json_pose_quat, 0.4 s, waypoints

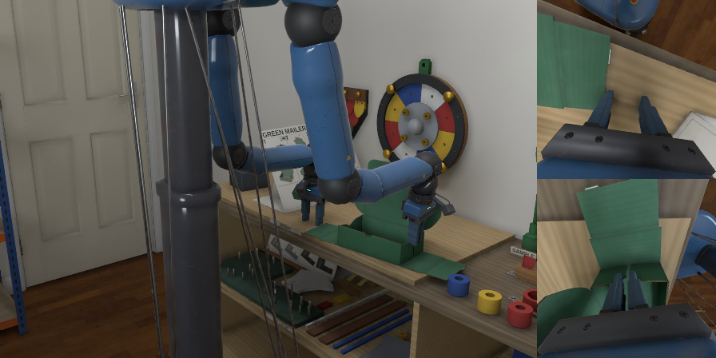R 491 -126 80, 5 15 -99, -95 -29 -9, 11. L 410 252 31, -1 2 -100, -29 96 2, 45. Base. Camera -584 -1170 685, 48 83 -29, 86 -50 0
{"right": {"position": [0.491, -0.126, 0.080], "rotation": [0.076, -0.804, 0.589, 0.026], "gripper": 0.011}, "left": {"position": [0.410, 0.252, 0.031], "rotation": [0.002, 0.145, -0.989, -0.012], "gripper": 0.045}, "base": [0.000, 0.000, 0.000]}

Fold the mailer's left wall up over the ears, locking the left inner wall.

{"right": {"position": [0.489, -0.126, 0.069], "rotation": [0.074, -0.804, 0.590, 0.030], "gripper": 0.013}, "left": {"position": [0.415, 0.239, 0.053], "rotation": [-0.006, 0.145, -0.988, 0.060], "gripper": 0.046}}
